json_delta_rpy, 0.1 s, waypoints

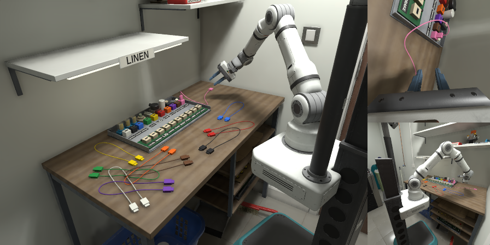R 712 -118 127, 59 50 -63, 45 45 77, 31. Base. Camera -374 918 651, 71 -53 -47, -61 -79 -4

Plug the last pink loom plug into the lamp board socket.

{"arm": {"position": {"x": 3.0, "y": -18.7, "z": -4.4}, "rotation": {"roll": -12.4, "pitch": -1.5, "yaw": 14.2}}}
